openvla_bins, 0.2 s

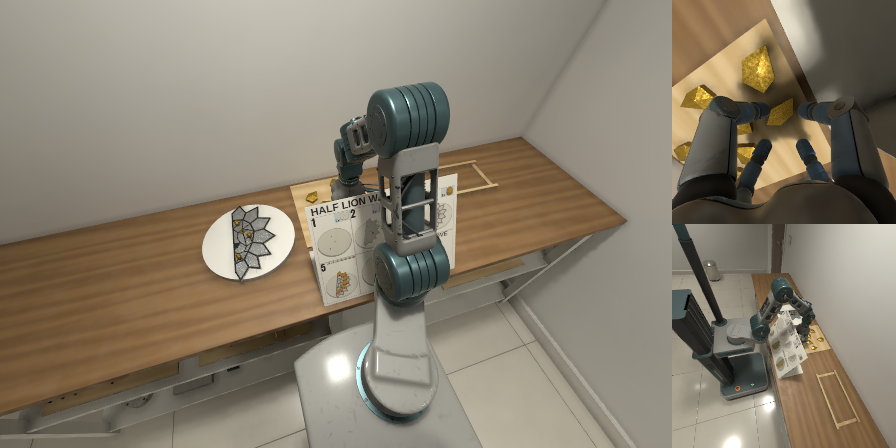R 37 -26 880, 0 62 79, -84 43 -33, 58, tips 0 -39 158, 38 0 157, 0 38 158, -39 0 157. Base. Camera 741, 0 -62 -79

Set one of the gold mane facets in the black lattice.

127 139 142 128 128 128 92 128 128 128 128 128 128 128 128 128 128 128 128 128 128 128
